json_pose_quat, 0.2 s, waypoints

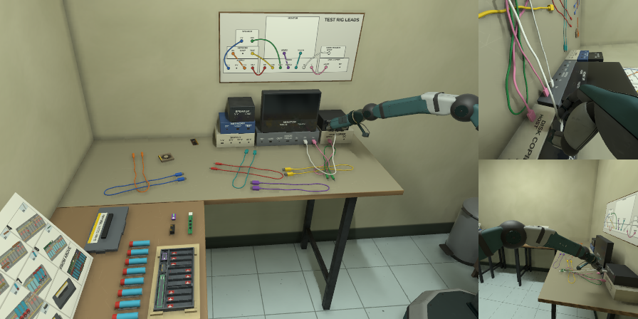R 526 -688 914, -14 -69 -71, 98 -18 -2, 1, tips 18 35 107, 19 57 108, 6 43 74. Base. Camera 1174 759 1633, -11 -85 -51, -99 11 2
{"arm": {"position": [0.526, -0.688, 0.914], "rotation": [0.237, 0.708, 0.594, -0.301], "gripper": 0.001, "thumb": [0.018, 0.035, 0.107], "index": [0.019, 0.057, 0.108], "middle": [0.006, 0.043, 0.074]}, "base": [0.000, 0.000, 0.000]}

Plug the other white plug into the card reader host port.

{"arm": {"position": [0.526, -0.687, 0.914], "rotation": [0.235, 0.710, 0.590, -0.305], "gripper": 0.000, "thumb": [0.018, 0.037, 0.105], "index": [0.019, 0.053, 0.106], "middle": [0.006, 0.043, 0.073]}, "base": [0.000, 0.000, -0.001]}
